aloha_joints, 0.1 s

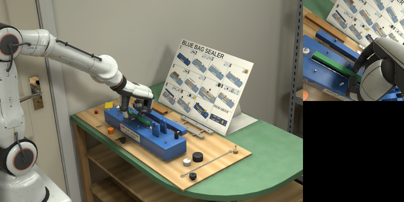R joints -9 -1 127 -26 21 24, 583 77 79, 2 1 -100, 100 -4 2, 0, tips 24 51 154, 26 81 156, 9 64 89, -15 61 79, -31 59 72. Torso joints 457. Base. Camera -321 -1293 960, 52 73 -44, 80 -60 -5
[-0.153, -0.024, 2.209, -0.459, 0.372, 0.413, 0.00, 0.024, 0.051, 0.154, 0.026, 0.081, 0.156, 0.009, 0.064, 0.089, -0.015, 0.061, 0.079, -0.031, 0.059, 0.072, 0.457, 0.000, 0.000, 0.000]

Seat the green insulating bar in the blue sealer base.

[-0.157, -0.021, 2.216, -0.483, 0.353, 0.450, 0.00, 0.026, 0.062, 0.149, 0.028, 0.071, 0.151, 0.009, 0.063, 0.090, -0.015, 0.062, 0.079, -0.030, 0.059, 0.072, 0.457, 0.000, 0.000, 0.000]
